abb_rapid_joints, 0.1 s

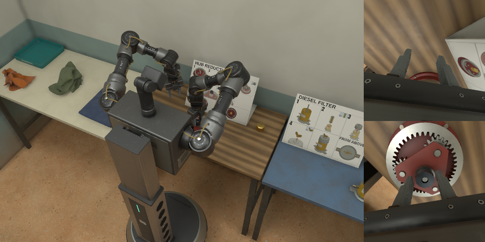R joints 111 3 -114 123 -60 5 -48, 383 -50 105, 0 0 -100, 97 -25 0, 44. L joints 110 23 -114 112 -69 11 46, 484 169 131, 0 0 -100, 76 -66 0, 50. Torso joints 736. Base. Camera -710 -721 1565, 54 39 -75, 52 -85 -6
T_ROB_R: MoveAbsJ [110.8,2.9,-114.3,123.0,-59.9,5.4,-48.4], vmax, fine, tool0;
T_ROB_R: g_MoveTo 44.2;
T_ROB_L: MoveAbsJ [110.0,22.9,-114.0,111.8,-68.6,11.5,46.2], vmax, fine, tool0;
T_ROB_L: g_MoveTo 50.5;
Set_torso [736.3];
Set_base [0.0,0.0,0.0];

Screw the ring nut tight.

T_ROB_R: MoveAbsJ [111.5,2.8,-115.2,123.3,-58.7,5.4,-80.3], vmax, fine, tool0;
